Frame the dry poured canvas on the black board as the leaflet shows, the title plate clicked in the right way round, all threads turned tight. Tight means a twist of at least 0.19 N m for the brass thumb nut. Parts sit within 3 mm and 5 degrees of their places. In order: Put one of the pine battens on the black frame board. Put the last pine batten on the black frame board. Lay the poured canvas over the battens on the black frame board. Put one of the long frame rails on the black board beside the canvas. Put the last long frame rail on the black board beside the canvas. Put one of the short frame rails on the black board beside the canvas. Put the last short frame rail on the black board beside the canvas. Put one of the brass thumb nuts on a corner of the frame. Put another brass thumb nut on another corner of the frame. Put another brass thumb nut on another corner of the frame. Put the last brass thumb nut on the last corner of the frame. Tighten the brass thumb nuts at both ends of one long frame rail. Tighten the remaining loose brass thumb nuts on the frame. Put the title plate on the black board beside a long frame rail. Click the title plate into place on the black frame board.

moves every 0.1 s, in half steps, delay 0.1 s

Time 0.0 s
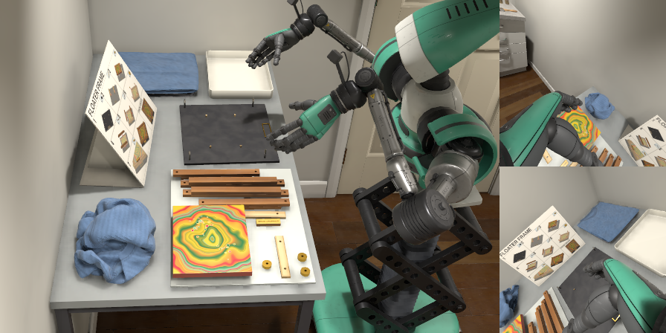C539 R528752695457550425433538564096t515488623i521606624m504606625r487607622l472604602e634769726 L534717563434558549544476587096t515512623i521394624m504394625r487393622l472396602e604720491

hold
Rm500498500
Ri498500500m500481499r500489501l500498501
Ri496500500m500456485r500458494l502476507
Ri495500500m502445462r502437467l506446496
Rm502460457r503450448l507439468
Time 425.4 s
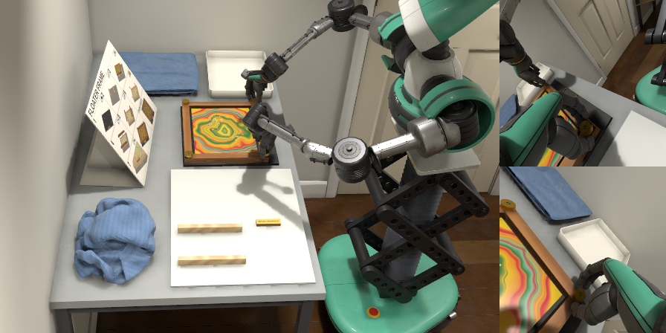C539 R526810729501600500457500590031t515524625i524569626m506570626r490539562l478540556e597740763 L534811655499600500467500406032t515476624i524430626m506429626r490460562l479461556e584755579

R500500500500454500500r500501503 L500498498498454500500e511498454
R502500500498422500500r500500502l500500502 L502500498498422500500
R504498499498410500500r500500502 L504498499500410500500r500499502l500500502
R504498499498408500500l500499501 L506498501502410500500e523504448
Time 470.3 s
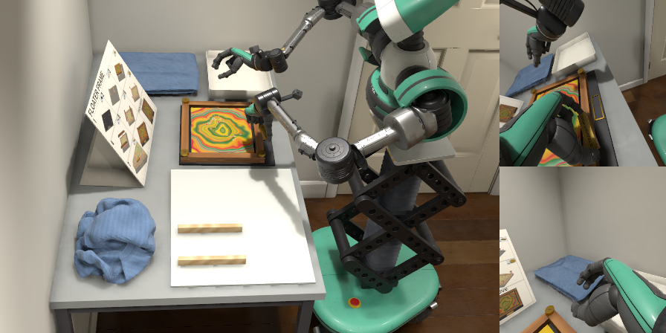C539 R493784732426567490461470587032t515524624i524570625m506570625r490540566l479539559e589737778 L533804674514599503532498405045t516496625i515416625m506455563r490457556l478458551e572754578

L513524573500528502500
L509534549502520502500
L504538526
L501524510500502500500
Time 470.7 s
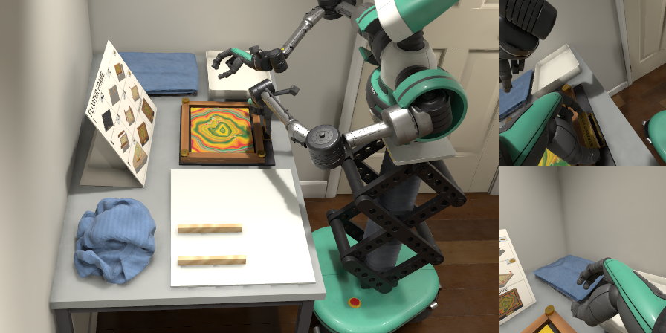C539 R493784732426567490461470587032t515524624i524570625m506570625r490540566l479539559e589737778 L535810691515599499508498400045t516496625i515416625m506455563r490457556l478458551e569757594

L502508502
Lt500484500
hold
hold
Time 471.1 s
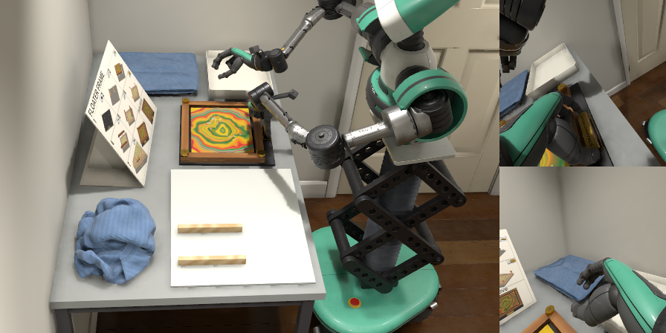C539 R493784732426567490461470587032t515524624i524570625m506570625r490540566l479539559e589737778 L536813692515599499507498400045t516496625i515416625m506455563r490457556l478458551e569758596

L498504500501500504500e498494498
L496508503501500506500
L498510502499500506500
L500510502499500506500
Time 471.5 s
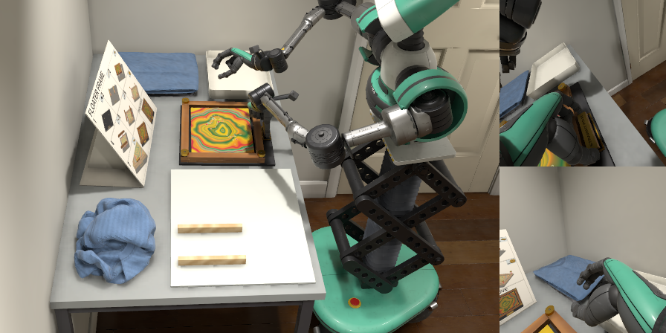C539 R493784732426567490461470587032t515524624i524570625m506570625r490540566l479539559e589737778 L535814692512599499507499400045t516496625i515416625m506455563r490457556l478458551e569758596

L500506502
L500506500
L500504500
L500504500
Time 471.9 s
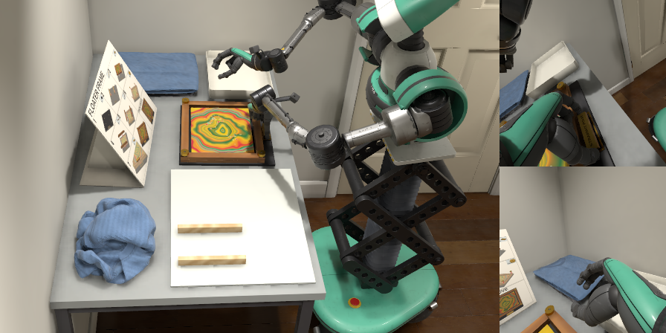C539 R493784732426567490461470587032t515524624i524570625m506570625r490540566l479539559e589737778 L535816693510600499507498400045t516496625i515416625m506455563r490457556l478458551e569758596

L500504500
L500504500
hold
hold
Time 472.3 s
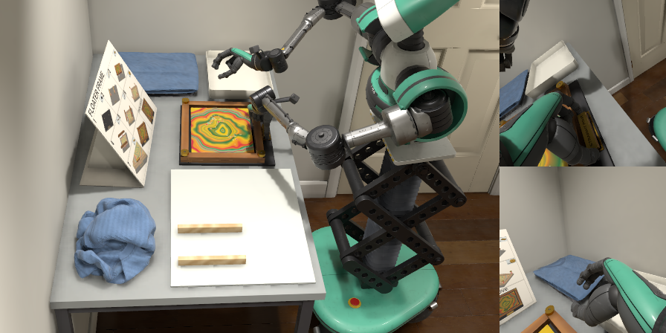C539 R493784732426567490461470587032t515524624i524570625m506570625r490540566l479539559e589737778 L535817693510600499507498400045t516496625i515416625m506455563r490457556l478458551e569759597

hold
L502502498
L504502497
L506502497500500498500
L504500497497500496500
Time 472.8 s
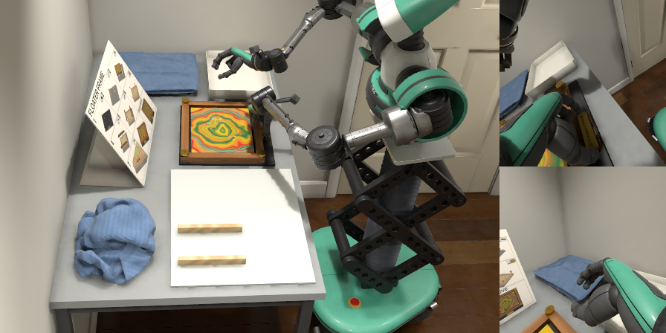C539 R493784732426567490461470587032t515524624i524570625m506570625r490540566l479539559e589737778 L535817692510600499507498400045t515496625i515416625m506455563r490457556l478458551e569759596

L504502497497500494500
L504502497499500494500
L502500498499500494500
L502500498497500494500
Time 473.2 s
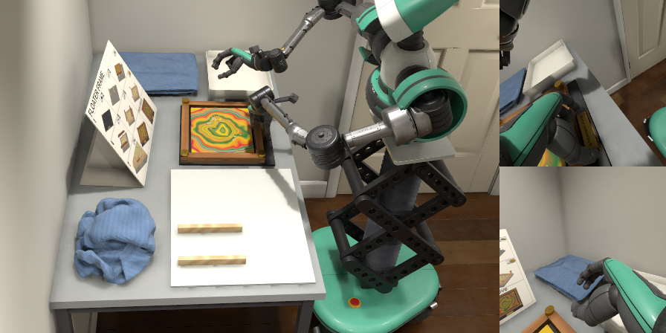C539 R493784732426567490461470587032t515524624i524570625m506570625r490540566l479539559e589737778 L536817692513599498507497400045t514495625i515415625m506455563r490457556l478458551e569759597

L500500500
hold
L502502500500500500500
hold
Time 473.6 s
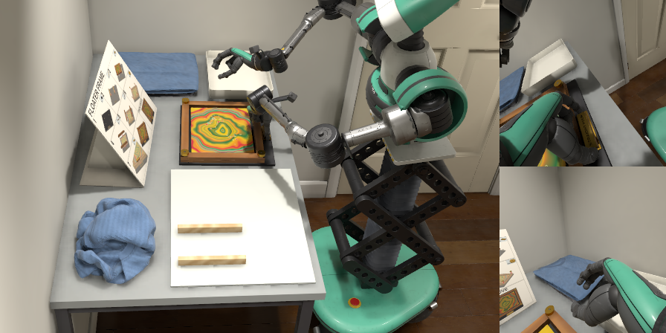C539 R493784732426567490461470587032t515524624i524570625m506570625r490540566l479539559e589737778 L536817692515599497507496400044t514495625i515415625m506455563r490457556l478458551e569759598

hold
Lt501490500i501513500
Lt500497500i500504500
L500500500t500501500i500499500
Lt500501500i500499500
Lt500502500i500498500
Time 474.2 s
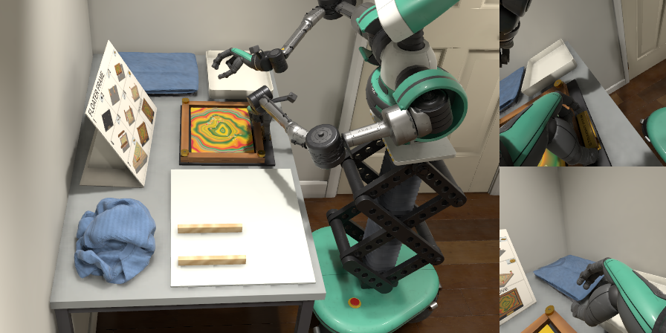C539 R493784732426567490461470587032t515524624i524570625m506570625r490540566l479539559e589737778 L536817692515599497507496400046t514496625i514414625m506455563r490457556l478458551e569759598

Lt500502500i500498500
Lt500503500i500497500
Lt500501500
Lt500499500
Li500497500m500501503r500501502l500501501
Lt501499500m500500506r500500504l500500503
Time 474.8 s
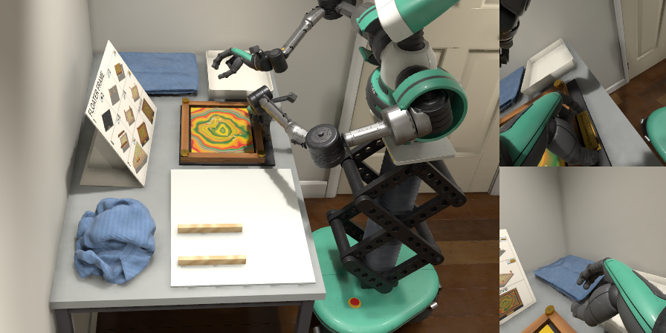C539 R493784732426567490461470587032t515524624i524570625m506570625r490540566l479539559e589737778 L536817692515599497507496400051t514499625i514410625m506455563r490457556l478458551e569759598

Lt501501500m500501507r500501504l500501503
Lm500500506r500503504l501502506
Lm500500505r500503504
Li501500500m500500503l500500503
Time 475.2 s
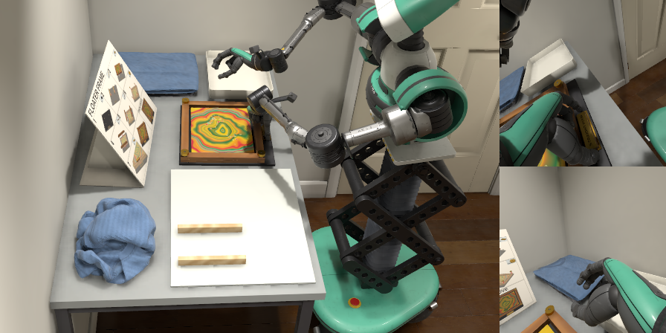C539 R493784732426567490461470587032t515524624i524570625m506570625r490540566l479539559e589737778 L536817692515599497507496400051t515498625i514407625m506456570r490458560l478459554e569759598

Lm500500502r500500502l500500502
Lr500500502
L502498500
L502492500r500499502
L500486500t500499500i500504500
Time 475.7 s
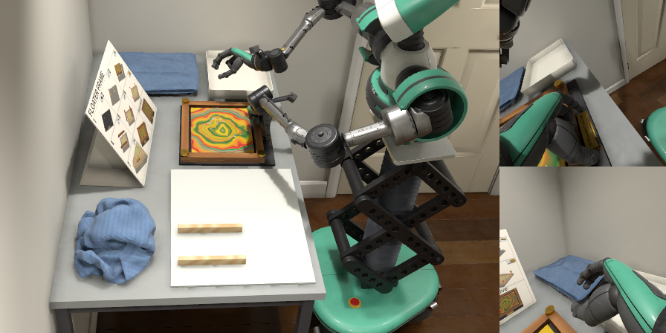C539 R493784732426567490461470587032t515524624i524570625m506570625r490540566l479539559e589737778 L536817692515599497507496400051t515498625i515407625m506456574r490461565l478461559e569759598

L500482500t500493500i500509500
L500484498t500490500i500513500
L502488498502500502500t500490499i500512500
L502494498503500506500t500491499i500505500
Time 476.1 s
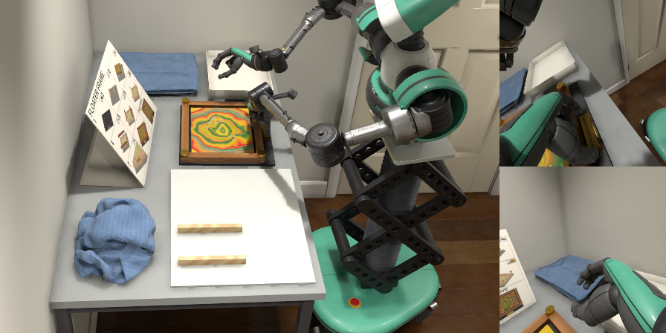C539 R493784732426567490461470587032t515524624i524570625m506570625r490540566l479539559e589737778 L536814692515599497507496400041t515493625i515416625m506456574r490460566l478461559e569758597

L502498498503500508500t500501500
L499498496503500506500t500497500i500506499m500500499r500500499
Lt500499500i500502500m500500501r499500500
L500500500t500496500r500501500
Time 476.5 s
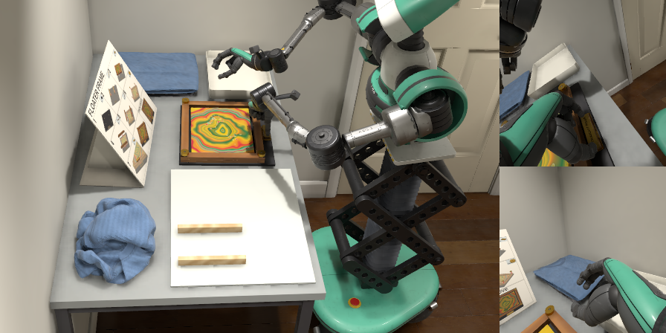C539 R493784732426567490461470587032t515524624i524570625m506570625r490540566l479539559e589737778 L536813692511599499507499400033t515487624i515423625m506456574r490460566l478461559e569758595

Lt500496500i500503500m501500500r500500499
L500502500t500498500i500499500m500500499r501500500
Lt500496500i500503500
Lt499500500i500498500m499500500r500500501
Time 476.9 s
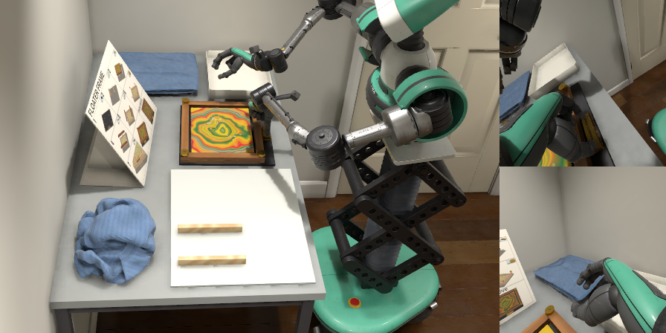C539 R493784732426567490461470587032t515524624i524570625m506570625r490540566l479539559e589737778 L535813692511599500507499400026t515483624i515426625m507456574r490460566l478461559e569758595

Lt500501500m500500501
Lt500501500
hold
L500500500500500502500
L500502500
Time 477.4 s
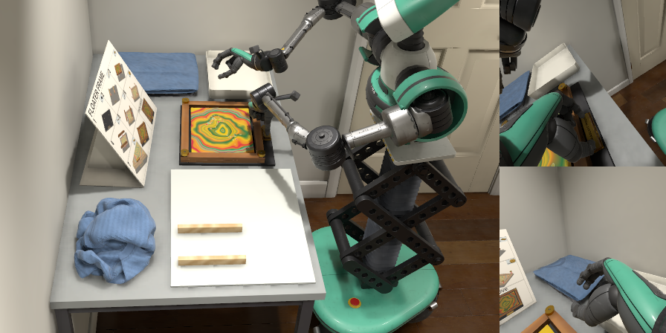C539 R493784732426567490461470587032t515524624i524570625m506570625r490540566l479539559e589737778 L535813692511599500507499400027t515483624i515424625m506456575r490460566l478461559e569758595

L500504500
L500504502
L500504502
L500506500
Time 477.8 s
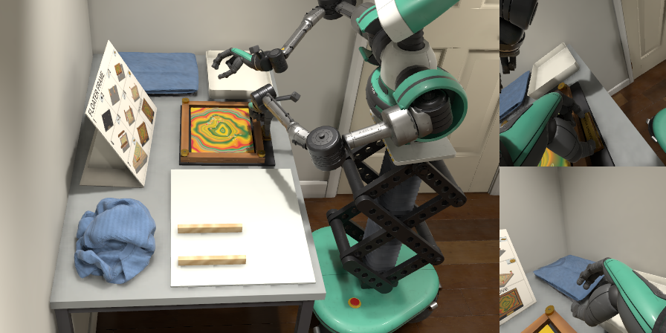C539 R493784732426567490461470587032t515524624i524570625m506570625r490540566l479539559e589737778 L535814692510599500507499400027t515483624i515424625m506456575r490460566l478461559e569758595

L500506500
L500506500
L500508500
L500510498
L502512498i499499501
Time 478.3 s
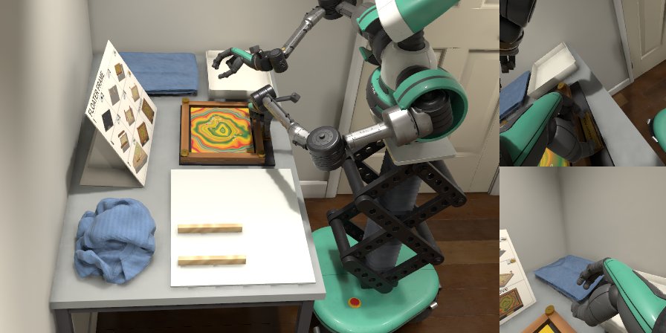C539 R493784732426567490461469587032t515524624i524570625m506570625r490540566l479539559e589737778 L535815692510600500507499400028t515483624i515424625m506456575r490460566l478461559e569759595

L502514498
L502516498
L500520498
L500522498
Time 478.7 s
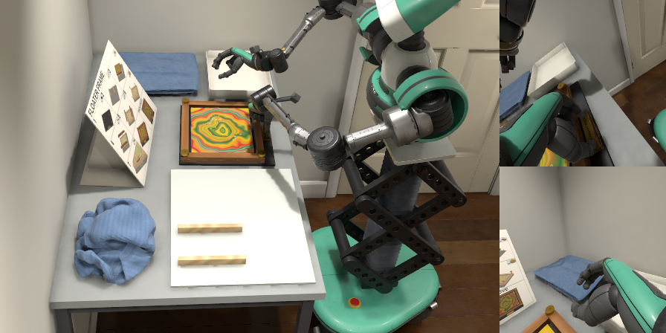C539 R494784731426567490461469587032t515524624i524570625m506570625r490540566l479539559e589737778 L535815692510600500507500400028t515483624i515425626m506456575r490460566l478461559e570759595

L502524498i499498500
L502526498i499497500
L499528496t501498501
L499530496
L498502500500500500500i499496501
hold
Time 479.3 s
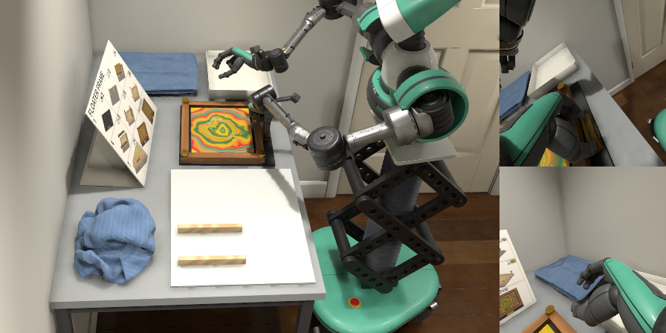C539 R494784731426567490461469587032t515524624i524570625m506570625r490540566l479539559e589737778 L535815692509600500507499400028t515484624i515425625m506456575r490460566l478461559e569759596

Li500497500
L500504500i500499500
Lt499499499
Li500502499
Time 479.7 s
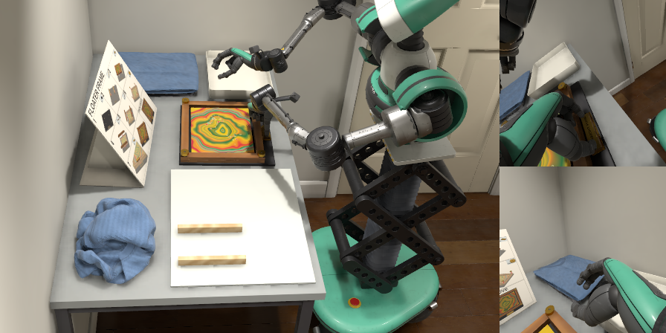C539 R493784732426567490461470587032t515524624i524570625m506570625r490540566l479539559e589737778 L535815693509600500507499400029t516483625i515422626m506456575r490460566l478461559e569759596

L500502500
L507486493t499505500i500495500
L518460483t499512500i500489501
L528434474t499513500i500488500
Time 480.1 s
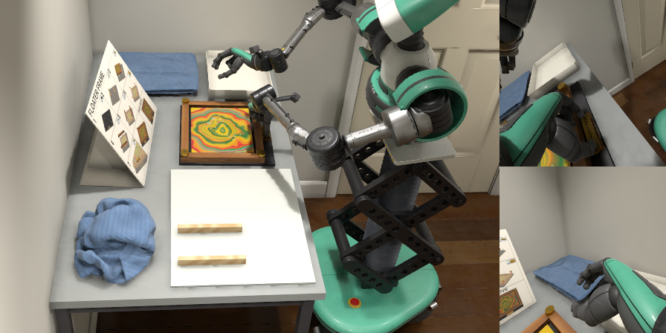C539 R493784732426567490461470587032t515524624i524570625m506570625r490540566l479539559e589737778 L535815692510600500507499400028t515483624i515423625m506456575r490460566l478461559e569759595

L536418468t500508500
L539410466e499460450
L539410464e499456452
L538414466
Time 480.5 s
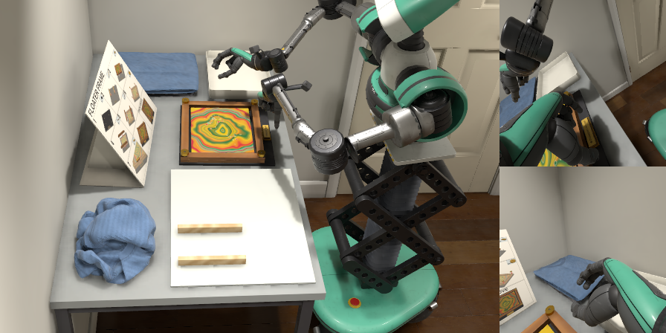C539 R493784732426567490461470587032t515524624i524570625m506570625r490540566l479539559e589737778 L542800687509600501507500400047t514496624i515411625m506456575r490460566l478461559e569752584

L534422471
R500500500 L523444478
L511476490
hold
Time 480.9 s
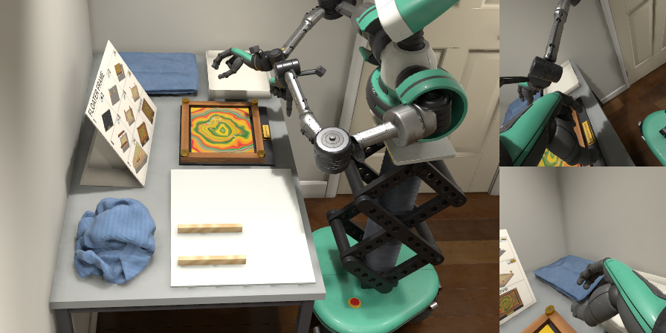C539 R493784732426567490461470587032t515524624i524570625m506570625r490540566l479539559e589737778 L549781680509600501507500400048t515496624i515410625m506456575r490460566l478461559e570746577

hold
hold
hold
hold
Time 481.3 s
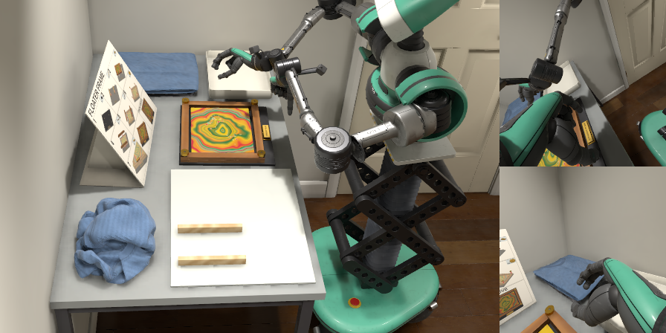C539 R493785732426567490461470587032t515524624i524570625m506570625r490540566l479539559e589737778 L550781680510600500507500400048t515496624i515410625m506456575r490460566l478461559e570746577

hold
hold
hold
hold
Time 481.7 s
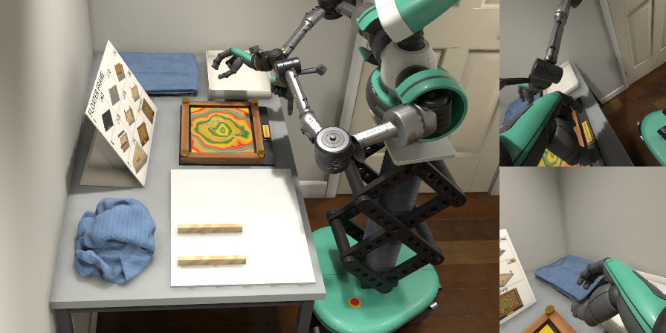C539 R493785732426567490461470587032t515524624i524570625m506570625r490540566l479539559e589737778 L550781680510600500507500400048t515496624i515410625m506456575r490460566l478461559e570746577

hold
hold
hold
hold
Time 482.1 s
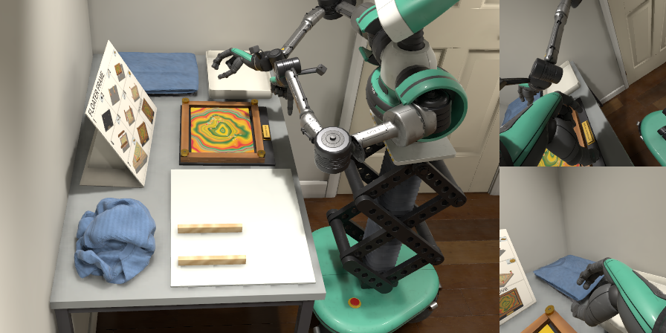C539 R493785732426567490461470587032t515524624i524570625m506570625r490540566l479539559e589737778 L550781680510600500507500400048t515496624i515410625m506456575r490460566l478461559e570746577

done
